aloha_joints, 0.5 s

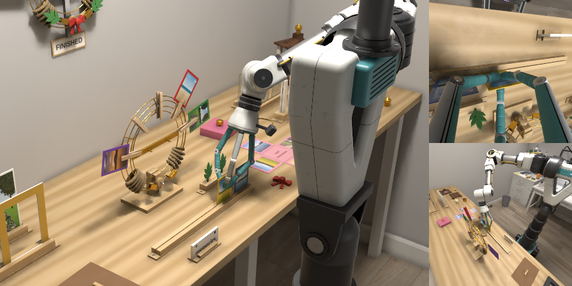R joints 88 77 -122 119 92 -43 -22, 415 -301 72, 3 41 -91, 53 76 36, 2, tips 0 -6 200, 5 3 201, -9 5 200. Torso joints 436. Base. Camera -356 941 938, 49 -75 -46, -83 -56 2
[1.532, 1.336, -2.124, 2.081, 1.603, -0.756, -0.392, 0.01, 0.000, -0.006, 0.200, 0.005, 0.003, 0.201, -0.009, 0.005, 0.200, 0.436, 0.000, 0.000, 0.000]

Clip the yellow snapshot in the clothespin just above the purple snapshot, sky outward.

[1.661, 1.294, -2.048, 2.233, 1.503, -0.981, -0.103, 0.17, 0.000, 0.014, 0.190, -0.024, -0.014, 0.184, 0.020, -0.012, 0.186, 0.437, 0.000, 0.000, 0.000]
